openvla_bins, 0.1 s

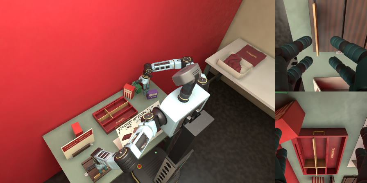R 28 -27 1756, -25 71 66, 64 63 -43, 112, tips 19 -66 131, 19 66 131, -19 66 131, -19 -66 131. L -253 516 1379, -8 62 78, -61 -65 45, 26, tips 19 21 131, 19 -21 131, -19 -22 131, -19 21 131. Base. Camera 1548, 9 -62 -78

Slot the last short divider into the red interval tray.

128 128 128 128 128 128 255 128 128 128 128 128 128 128 128 128 128 128 128 128 130 129 128 128 128 59 128 128 128 128 128 128 128 128 128 128 128 128 128 128 128
